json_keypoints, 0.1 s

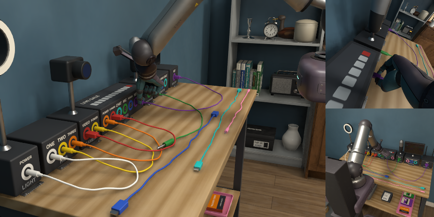R 649 -26 848, 30 -5 -95, -7 -100 3, 1, tips 14 37 123, 16 60 125, 7 45 62, -10 43 56, -22 42 51. Base. Camera 184 998 1196, 33 -89 -32, -94 -35 0
{"arm": {"points": [613.1, -19.9, 962.5, 650.1, -15.3, 848.0, 648.7, -36.1, 848.6], "thumb": [14.1, 36.6, 122.8], "index": [15.7, 59.8, 124.8], "middle": [6.6, 45.1, 62.1], "ring": [-10.0, 43.0, 55.9], "little": [-21.9, 41.7, 51.0]}, "base": [0.0, 0.0, 0.000]}

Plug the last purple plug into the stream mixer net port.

{"arm": {"points": [621.8, -15.7, 962.6, 659.4, -12.9, 848.2, 658.0, -33.1, 849.0], "thumb": [20.9, 65.5, 108.9], "index": [21.8, 28.2, 108.5], "middle": [6.5, 44.4, 63.0], "ring": [-10.1, 43.3, 55.7], "little": [-21.6, 41.7, 51.0]}, "base": [0.1, 0.1, 0.000]}
